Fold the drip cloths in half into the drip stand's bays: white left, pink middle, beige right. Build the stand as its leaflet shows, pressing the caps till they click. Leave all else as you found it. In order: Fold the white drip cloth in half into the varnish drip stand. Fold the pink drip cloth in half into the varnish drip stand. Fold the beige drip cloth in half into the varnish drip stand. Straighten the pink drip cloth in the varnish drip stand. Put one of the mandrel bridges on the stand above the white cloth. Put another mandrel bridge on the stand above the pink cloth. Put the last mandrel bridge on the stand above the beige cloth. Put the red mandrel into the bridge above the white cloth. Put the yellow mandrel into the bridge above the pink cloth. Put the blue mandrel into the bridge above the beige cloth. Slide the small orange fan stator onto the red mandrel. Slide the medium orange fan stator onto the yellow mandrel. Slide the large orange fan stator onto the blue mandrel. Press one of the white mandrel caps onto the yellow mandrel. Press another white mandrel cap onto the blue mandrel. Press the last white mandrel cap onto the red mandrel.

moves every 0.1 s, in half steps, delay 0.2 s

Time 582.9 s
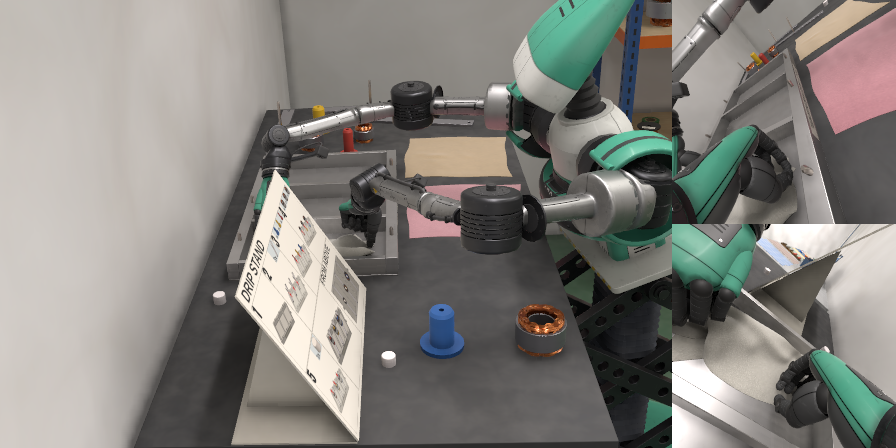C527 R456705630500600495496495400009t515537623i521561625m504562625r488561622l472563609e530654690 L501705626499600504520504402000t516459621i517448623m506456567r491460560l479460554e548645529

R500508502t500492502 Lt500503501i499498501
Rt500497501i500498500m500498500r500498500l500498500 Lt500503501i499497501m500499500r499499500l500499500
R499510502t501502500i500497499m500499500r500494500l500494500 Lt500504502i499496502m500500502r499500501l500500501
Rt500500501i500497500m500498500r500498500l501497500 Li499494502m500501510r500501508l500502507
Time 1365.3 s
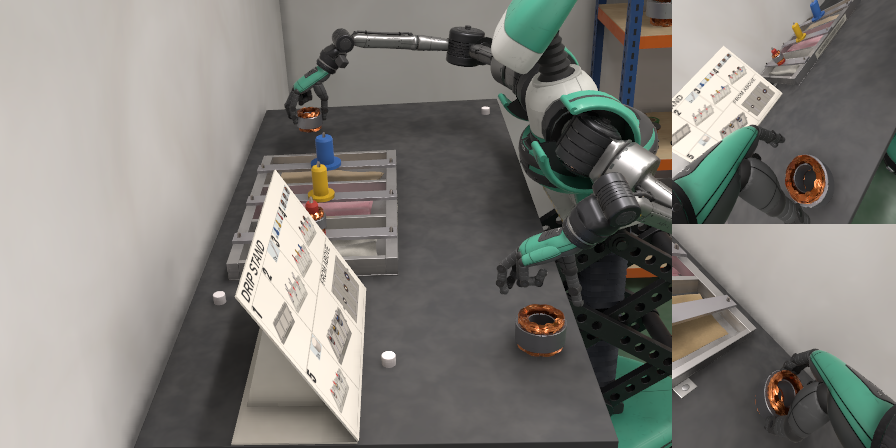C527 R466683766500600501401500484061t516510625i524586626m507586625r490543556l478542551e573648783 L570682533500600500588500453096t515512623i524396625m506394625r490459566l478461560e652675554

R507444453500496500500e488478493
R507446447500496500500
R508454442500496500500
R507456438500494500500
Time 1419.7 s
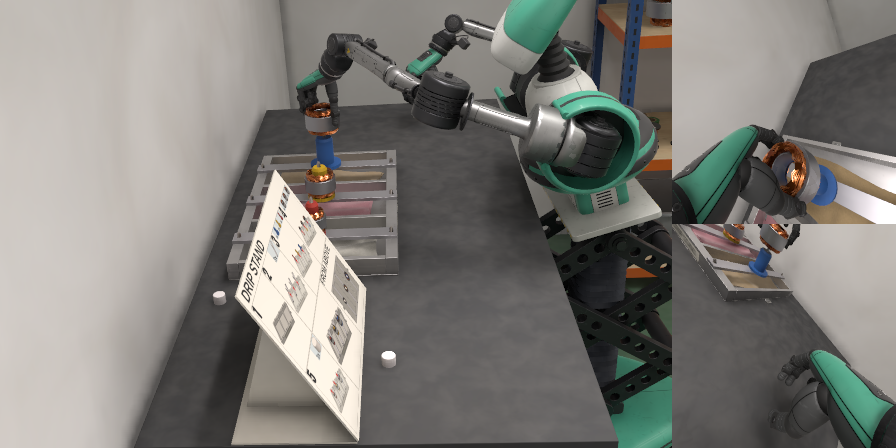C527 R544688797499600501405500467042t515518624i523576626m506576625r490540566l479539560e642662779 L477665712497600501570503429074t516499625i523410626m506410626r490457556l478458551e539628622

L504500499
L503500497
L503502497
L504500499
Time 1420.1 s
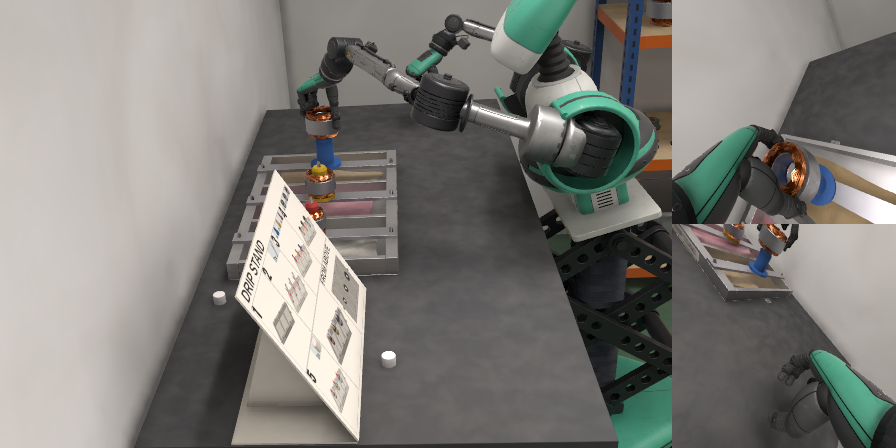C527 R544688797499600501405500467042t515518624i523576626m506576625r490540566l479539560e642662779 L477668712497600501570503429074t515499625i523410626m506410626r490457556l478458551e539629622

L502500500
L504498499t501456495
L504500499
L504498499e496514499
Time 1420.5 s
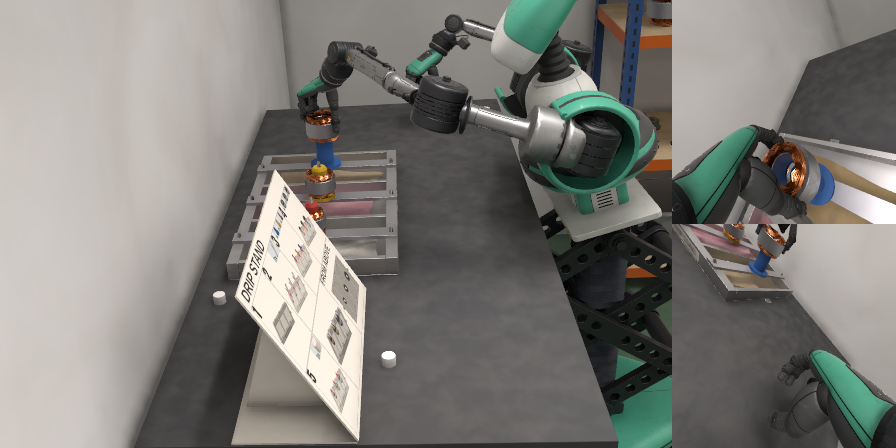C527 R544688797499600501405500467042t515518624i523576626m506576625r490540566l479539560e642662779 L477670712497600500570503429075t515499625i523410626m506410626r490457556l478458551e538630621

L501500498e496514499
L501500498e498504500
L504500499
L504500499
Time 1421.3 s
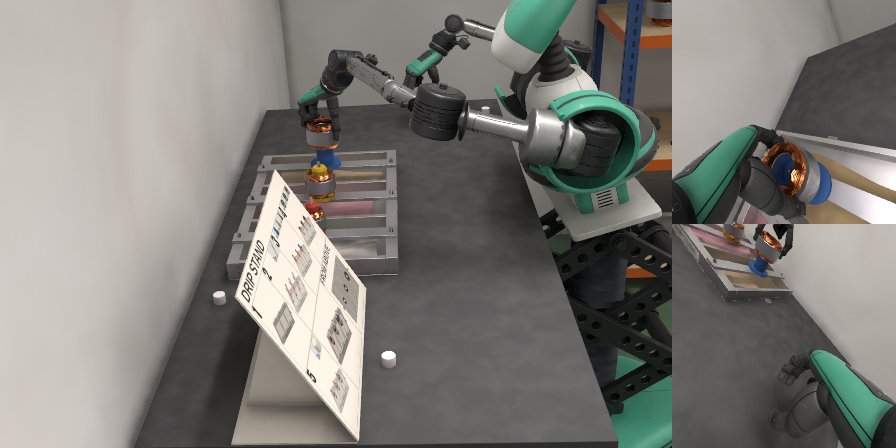C527 R544688797499600501405500467042t515518624i523576626m506576625r490540566l479539560e642662779 L477675712497600501570503429074t515499625i523410626m506410626r490457556l478458551e537633621

hold
hold
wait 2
L504492499
L504498499
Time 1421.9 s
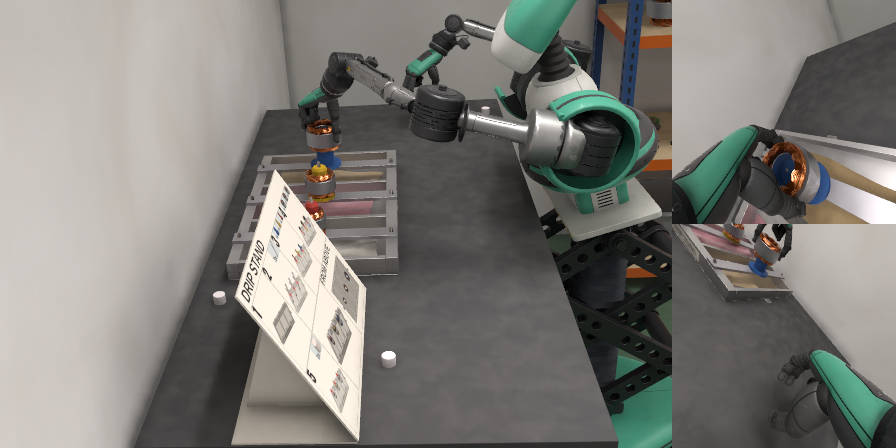C527 R544688797499600501405500467042t515518624i523576626m506576625r490540566l479539560e642662779 L477676712497600501570503429074t515499625i523410626m506410626r490457556l478458551e537633620

L504500499
L502500500
L502500500
L504502499
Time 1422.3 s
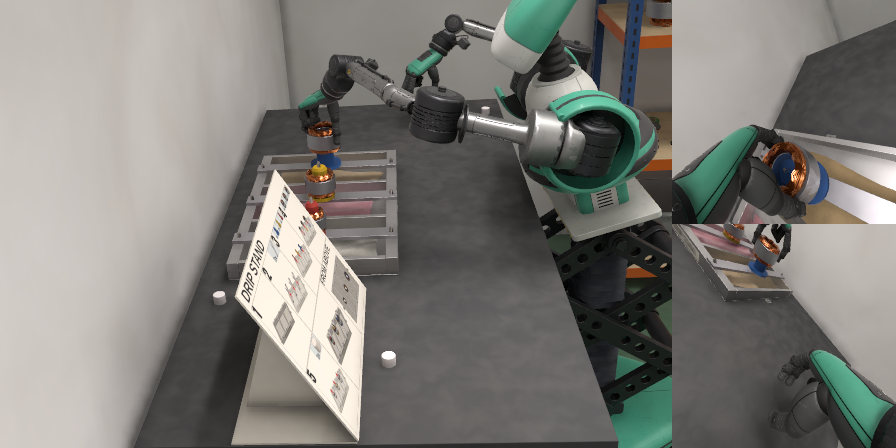C527 R544688797499600501405500467042t515518624i523576626m506576625r490540566l479539560e642662779 L477678712497600501570503429074t515499625i523410626m506410626r490457556l478458551e537634620

L503502497
L503500497
L504500499
L504500501e498516499
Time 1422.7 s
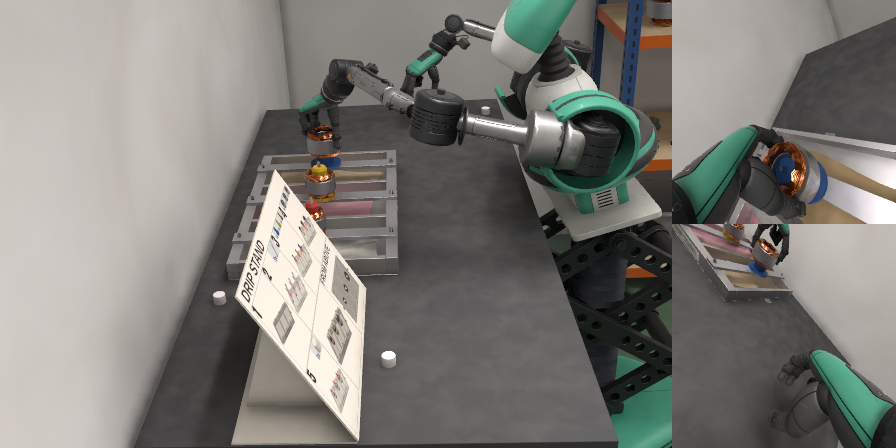C527 R544688797499600501405500467042t515518624i523576626m506576625r490540566l479539560e642662779 L477680712497600501570503429074t515499625i523410626m506410626r490457556l478458551e536636620

L502502500e496516501
L502500500e498508500
L503500497e498502500
L504500499
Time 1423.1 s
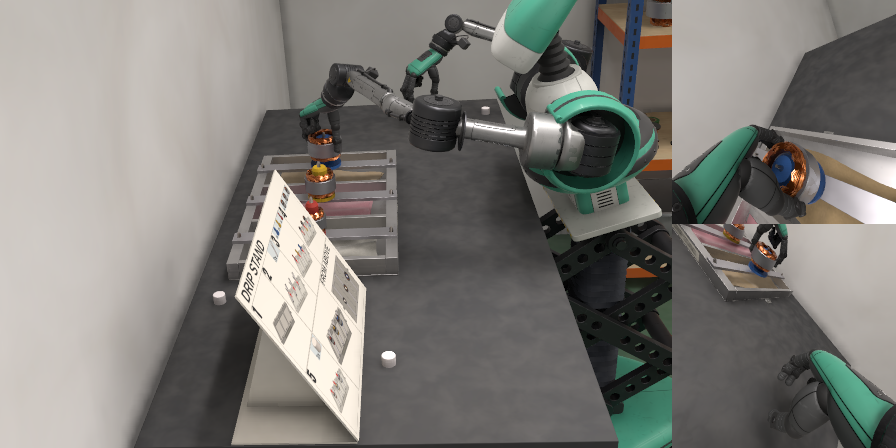C527 R544688797499600501405500467042t515518624i523576626m506576625r490540566l479539560e642662779 L477683712497600501570503429074t515499625i523410626m506410626r490457556l478458551e536638620

L504500499
L504500499
L502500500
L501500498
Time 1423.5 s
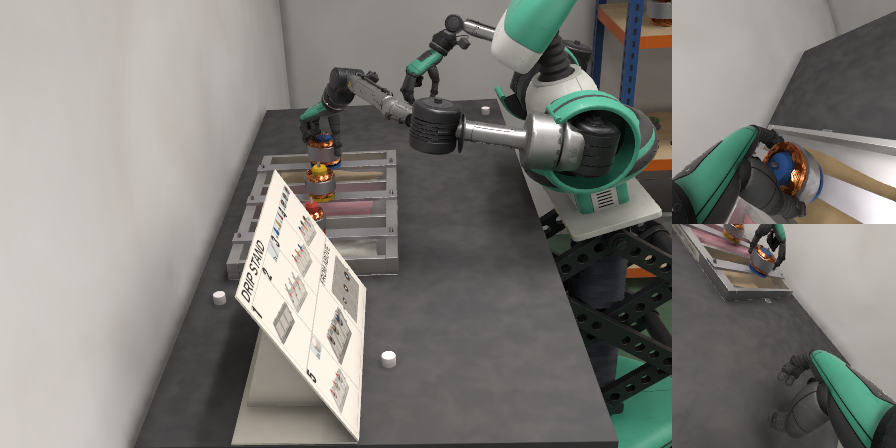C527 R544688797499600501405500467042t515518624i523576626m506576625r490540566l479539560e642662779 L477685712497600501570503429074t515499625i523410626m506410626r490457556l478458551e536640619

L504498499
hold
hold
L502490500
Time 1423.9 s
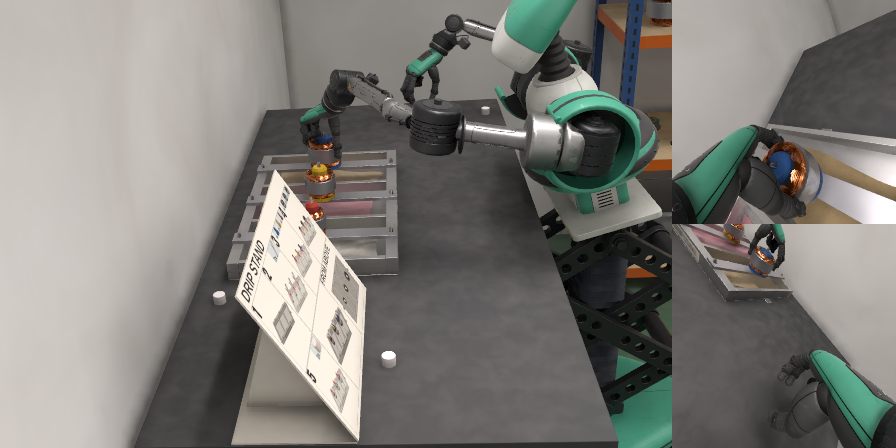C527 R544688797499600501405500467042t515518624i523576626m506576625r490540566l479539560e642662779 L477686712497600501570503429074t514499625i523410626m506410626r490457556l478458551e536640619

hold
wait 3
L502490500500500500500
hold
hold
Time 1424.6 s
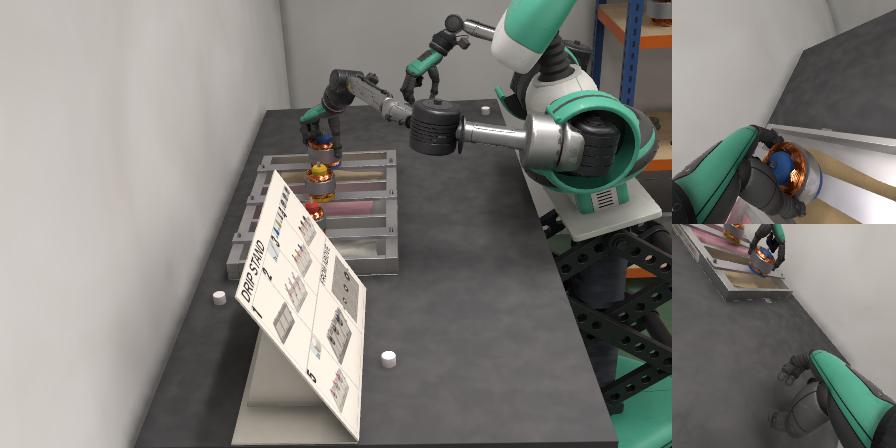C527 R544688797499600501405500467042t515518624i523576626m506576625r490540566l479539560e642662779 L477686712497600500570502429074t514499625i523410626m506410626r490457556l478458551e536640620

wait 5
L502498500t502466498i498518499m500518497
L504502499t501489501i499506501m500506500
L503506497t500501500i500499500m500499500
L502508500t500501500i500499500m500499500
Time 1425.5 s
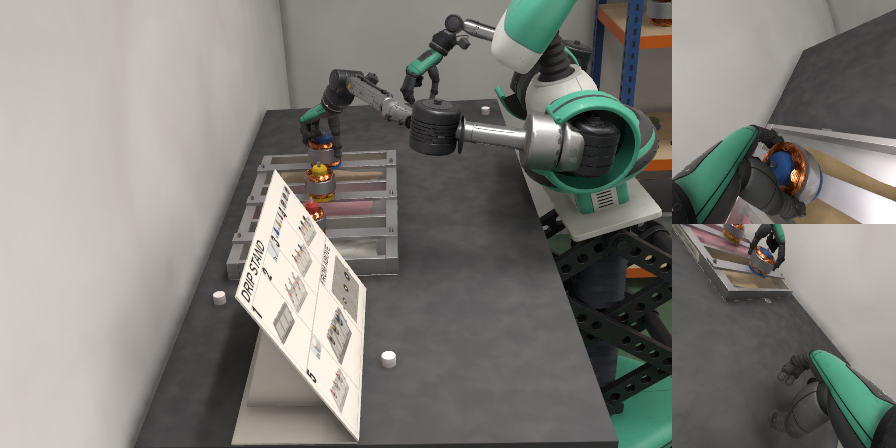C527 R544688797499600501405500467042t515518624i523576626m506576625r490540566l479539560e642662779 L477686712497600501570502429075t514500625i523410626m506410626r490457556l478458551e536640620

L502508500t500502500i500499500m500499500
hold
Lt500501500i500498500m501499500
Lt501507499i500496501m501489500r500502503l500501503
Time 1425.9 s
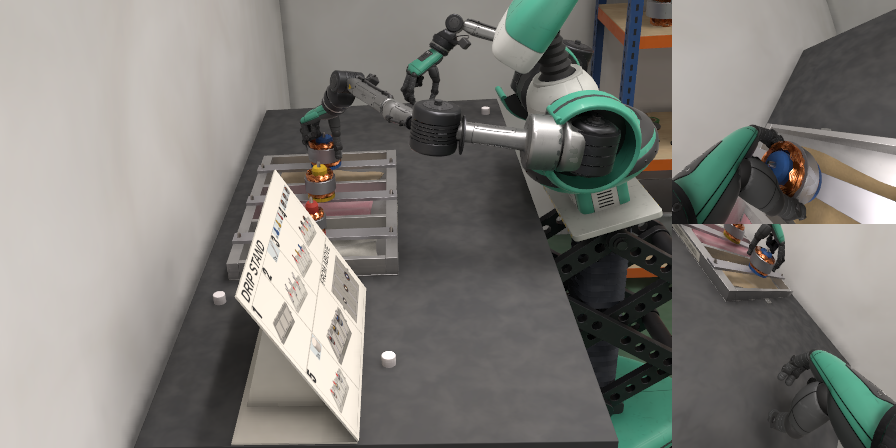C527 R544688797499600501405500467042t515518624i523576626m506576625r490540566l479539560e642662779 L477687712497600501570503429080t514503625i523407626m506407626r490457556l478458551e535641620

Lt501509498i500493500m501487499r500501503
Li500492498m500492499r500502507l501502506
Li500493497r500501506l501501504
L500498498i500492497m500498500r500500506l500500503
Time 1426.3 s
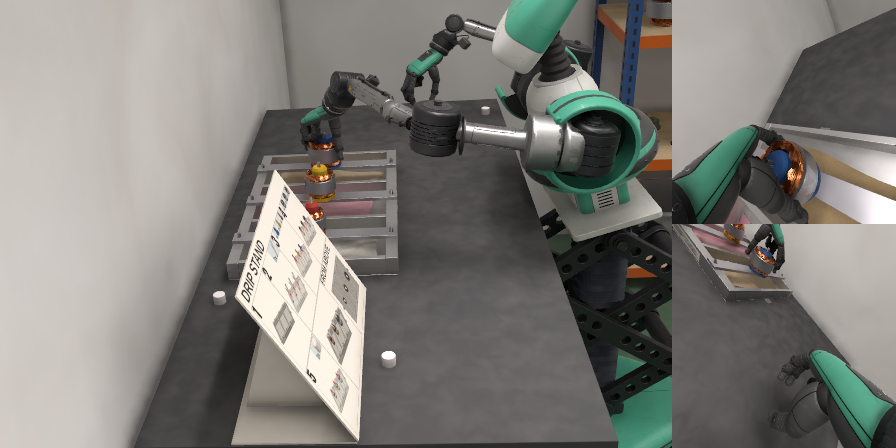C527 R544688797499600501405500467042t515518624i523576626m506576625r490540566l479539560e642662779 L477687712497600501570502429096t514509624i524400626m507397626r490458558l478459553e535641619

Li500492497m500498500r500500506l500500502
L500496500i500494498r501500506
Li500499500
Li500502500r500500499l501500501
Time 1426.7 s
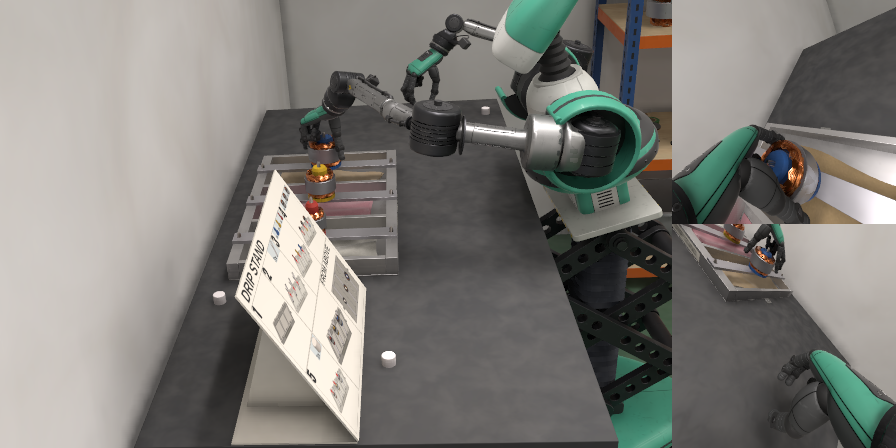C527 R544688797499600501405500467042t515518624i523576626m506576625r490540566l479539560e642662779 L477687712497600500570502429096t515513623i523394624m507394625r490459566l478460558e535641619

L502498500i500502501r500500497
hold
Lr500500498
hold
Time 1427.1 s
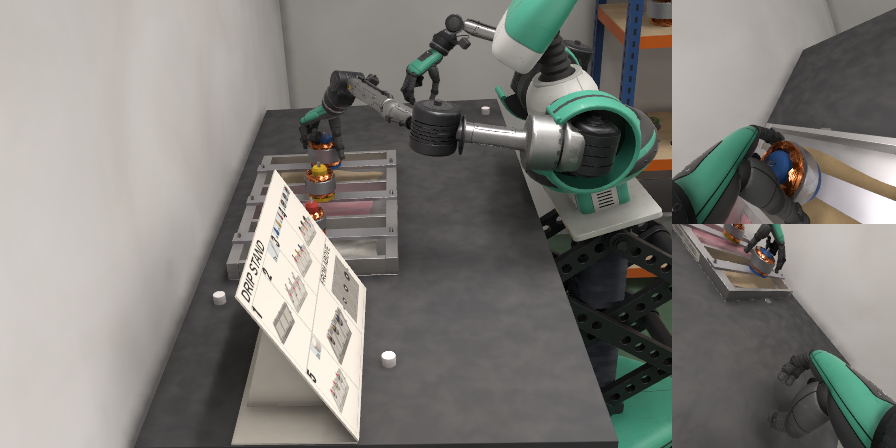C527 R544688797499600501405500467042t515518624i523576626m506576625r490540566l479539560e642662779 L477686712497600500570502429096t515513623i523393624m507393625r490459567l479460559e535641619

hold
L498500500
L496500501
L498500500
hold
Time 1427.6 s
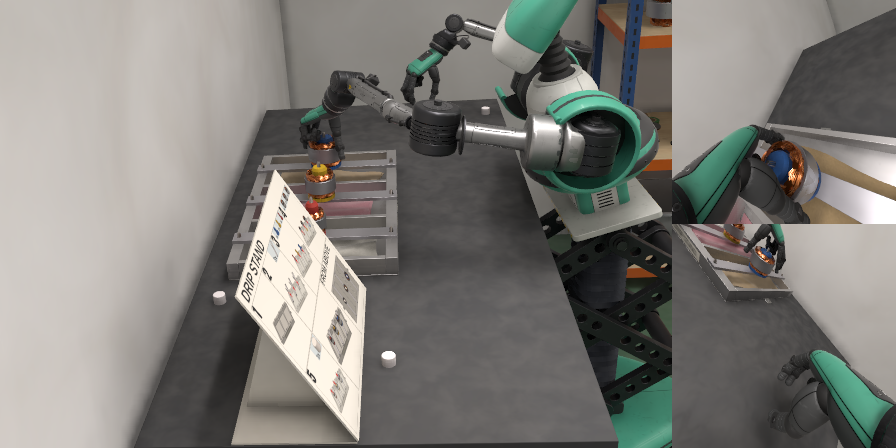C527 R544688797499600501405500467042t515518624i523576626m506576625r490540566l479539560e642662779 L477686712497600500570502429096t515513623i523394624m507393625r490459566l479460559e535641620

hold
L502480500
L502458500
L502434500
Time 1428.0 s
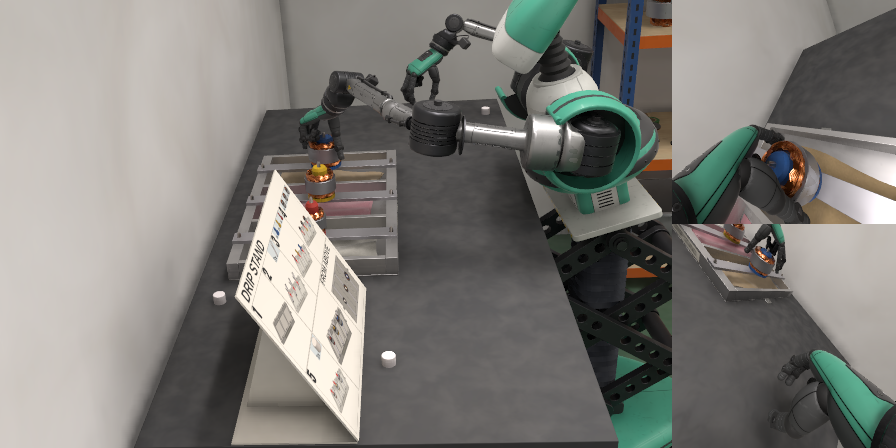C527 R544688797499600501405500467042t515518624i523576626m506576625r490540566l479539560e642662779 L477686712497600500570502429096t515513623i523394624m507393625r490459566l479460559e536641620

L503420497t500499500i500501500m500501500
L508416490500498500500t500494502i500503501m500503501r500500499e509460496
L515426478500494500500t500497501m500503500r500501500e507458480
L523450451500490498500t500494502i500502501m500503501e503466446
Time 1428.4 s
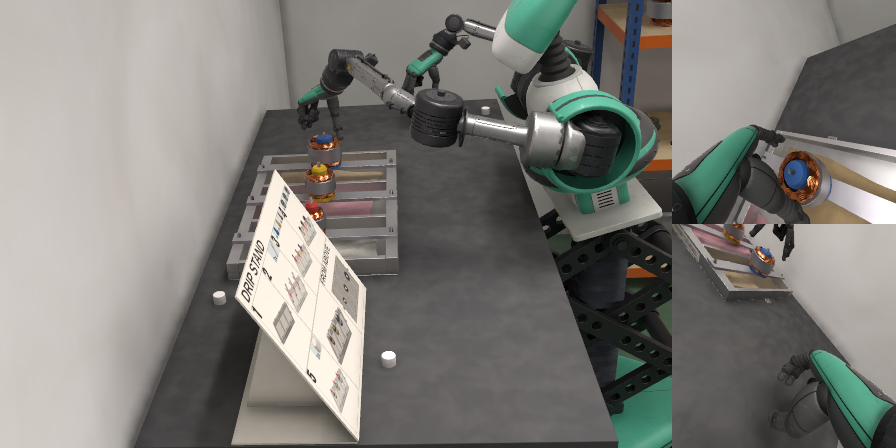C527 R544688797499600501405500467042t515518624i523576626m506576625r490540566l479539560e642662779 L477672712497600501570502429096t515512623i523396625m507394625r490459566l479460559e537636621

L529474429500488498500t500488502i500505501m500506500r500500498l500500498e500478418
L531488418499488496500t500498500i500501500m500503500r500499500l500501501e503484408
L533492417499488496500t500492501i500502500m500504500r500499499l500501500e507488414
L533496417499488496500t500504499i501498499m500501500r500500501l500500501e511492415
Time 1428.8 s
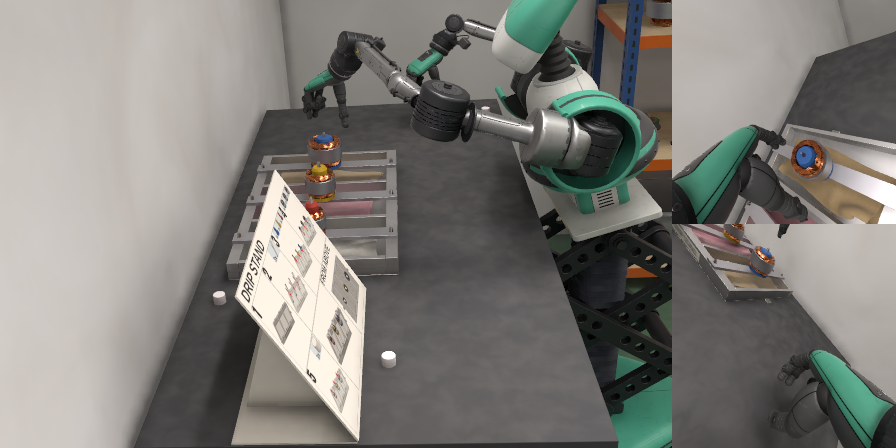C527 R544688797499600501405500467042t515518624i523576626m506576625r490540566l479539560e642662779 L483662698498600500576502435085t515501626i523402626m507400626r490460565l479461558e537628605

L530500416499490496500t500499500i501500500m500502500e516498416
L528500414499488496500t501485501i500507501m500508500r500500499l500499499e519496421
L530498414500488498500t500499499i500504499m500504499r500500501l500500501e526494423
L530502416500486498500t500502499i500501499m500502500l500500501
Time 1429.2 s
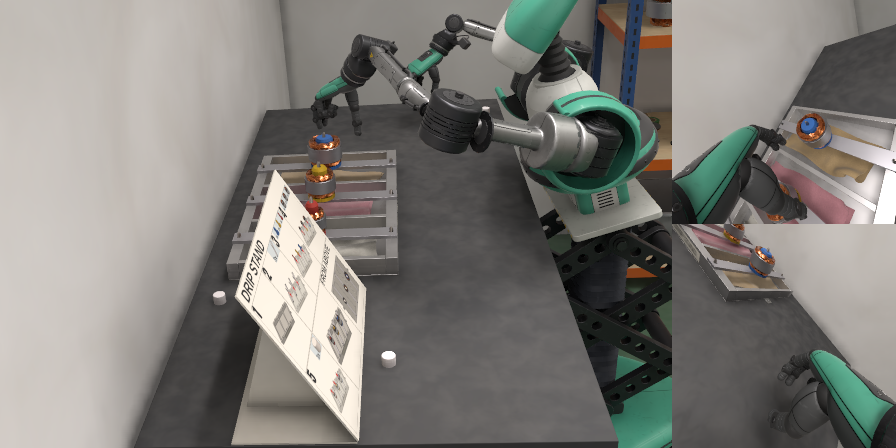C527 R544688797499600501405500467042t515518624i523576626m506576625r490540566l479539560e642662779 L490661680499600500581501442080t515498626i524403626m506404626r490460565l479461559e541626587

L528504416500486498500t500506498i500500499m500501500
L528506414498486499500t500497500i500502500m500505500r500500499l500500499
L528504414498486499500t500487501i500507501m500509500r500500497l500500497
L528504414500486498500t500499500i500503500m500501500r499500500l501500500e545508433
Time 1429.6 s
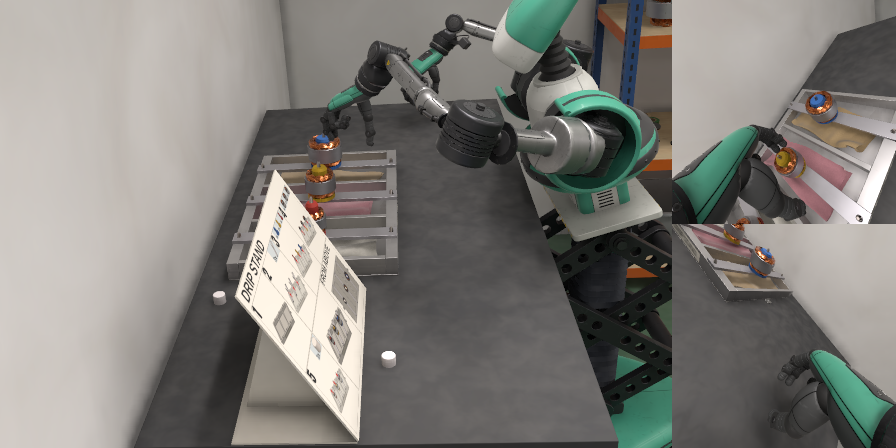C527 R544688797499600501405500467042t515518624i523576626m506576625r490540566l479539560e642662779 L496662662499600500587501450076t515498625i524406625m506408625r490460566l478461560e548627571

L528504414500486498500t500494500i500504500m500503500r499500500l501500500e548510436
L526504415500486498500t500504499i500499499m500498500r500500502l500500502e553510439
L524508415500486498500t500501500i500500499m500502500r500500501l500500501
L523508414498486499500t500492499i500505500m500506499r500500498l500500499
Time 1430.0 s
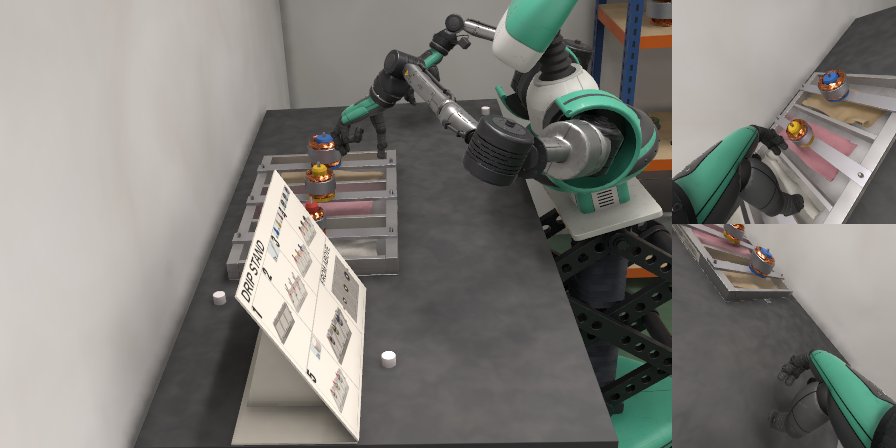C527 R544688797499600501405500467042t515518624i523576626m506576625r490540566l479539560e643661779 L501663646499600500591501459065t515492625i524411626m506412625r490460565l479461559e555629560

L521506414498486500500t500501500i500501501m500501500r500500499l501500500
L521506412500486498500t500493500i500506501m500504500l500500499
L517508413500486498500t500501500i500503500m500500501r500500501l500500501
L515508414500486498500t500496500i500501500m500502500
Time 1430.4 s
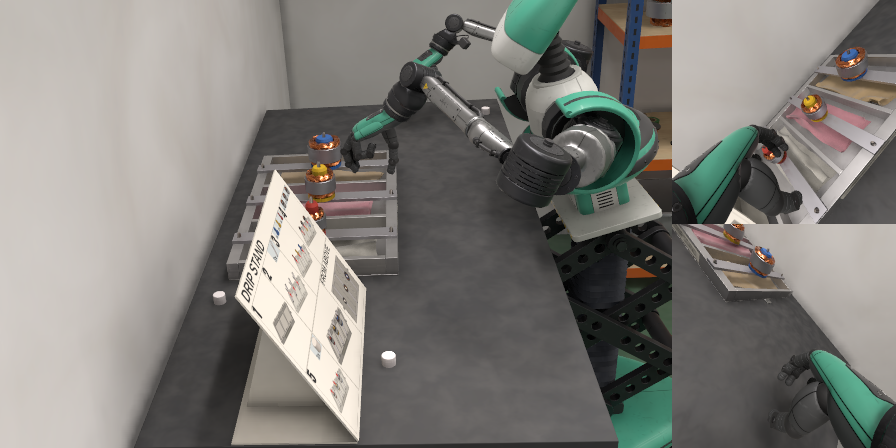C527 R544688797499600501405500467042t515518624i523576626m506576625r490540566l479539560e642662779 L506664628499600500595501469061t515490625i524413626m506415625r490460565l479461559e568633547

L513508414500484500500t500501500i500499500r500500501e566522469
L511510413500484500500t500499500i500501500e568518474
L511510413500484500500t500494499i500504499m500504499r500500499l501500499e562524478
L511514413500484498500t500499499i500503499m500502500r500499500l501500500
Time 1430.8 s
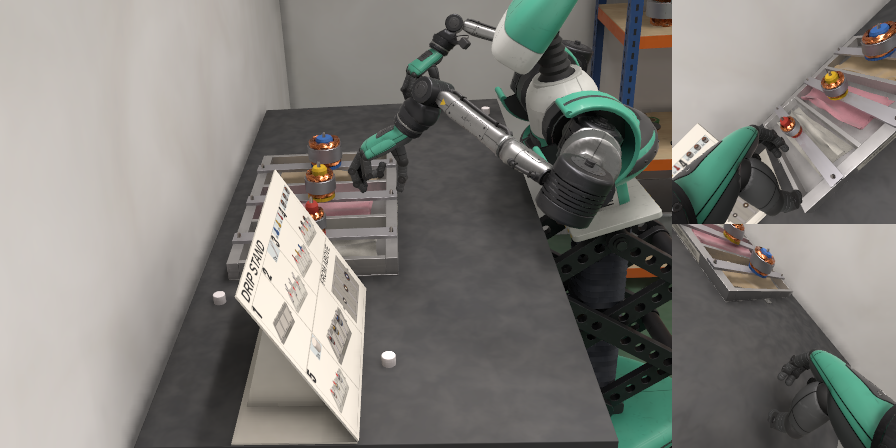C527 R544688797499600501405500467042t515518624i523576626m506576625r490540566l479539560e642662779 L509666607499600500598501481057t515488625i524416626m506417625r490460566l478461560e586640537

L509516413498482499500t500496500m500503500r500500499
L507516414498482500500t500502500i500502500m500501500r500500501
L507518416500484500500t500500501i500503500m500502500
L507520416500484500500t500497500r499500500
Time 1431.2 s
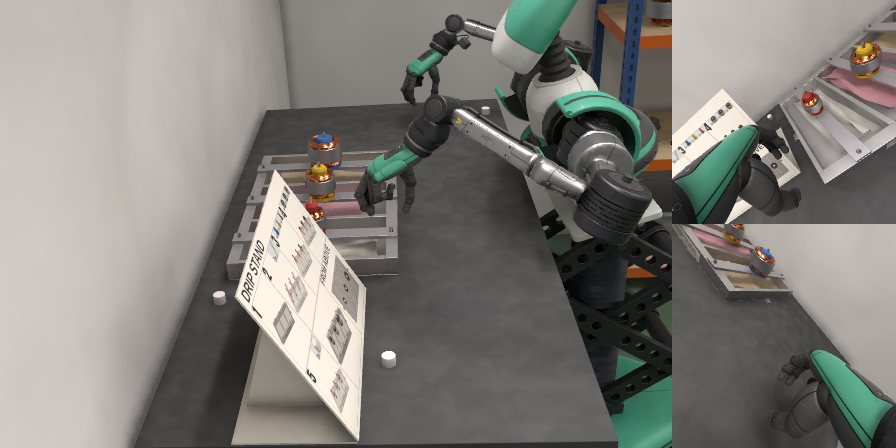C527 R544688797499600501405500467042t515518624i523576626m506576625r490540566l479539560e642662779 L511670588499600500600500494049t515484624i524419625m506420625r490460566l479461559e599647534

L505522414500482500500t500498500r499500500
L503522415498482500500t500495499i500502500m500502500r500500499
L503524415498482500500t501490498i500506500m500506499r501500497l500500498
L501524415500484500500t500501500i500500501m500500501r501500500l500501500
